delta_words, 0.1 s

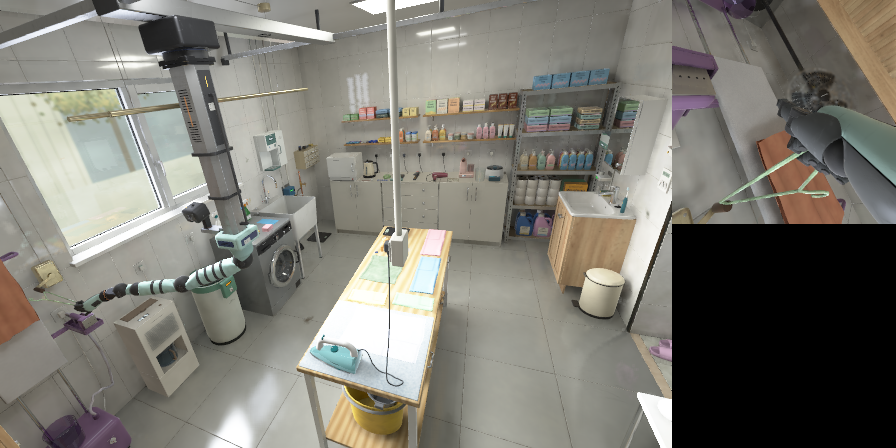R -1551 939 1395, -95 -17 27, -32 50 -80, 0, tips 59 98 79, 23 56 72, 5 53 76, -12 52 75, -29 49 70. Base. Camera 2083, -5 41 91, 99 11 0

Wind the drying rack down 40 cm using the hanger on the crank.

R left 11 up 16 away 5 tipnear 2 cw 3 tipleft 1i500500500m500500500r500500500 B500500500
